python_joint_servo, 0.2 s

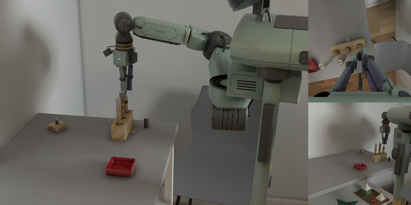R joints 79 108 -72 99 -69 104 33, 651 -206 168, 0 0 -100, -13 -99 0, 10. Torso joints 619. Base. Camera 65 1334 781, 27 -88 -38, -96 -29 0
arm.servo_j([1.380, 1.879, -1.264, 1.736, -1.204, 1.806, 0.577])
arm.gripper.move(0.010)
torso.move(0.619)
base.move(0.000, 0.000, 0.000)

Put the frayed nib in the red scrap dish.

arm.servo_j([1.367, 1.925, -1.218, 1.711, -1.155, 1.842, 0.590])
arm.gripper.move(0.000)
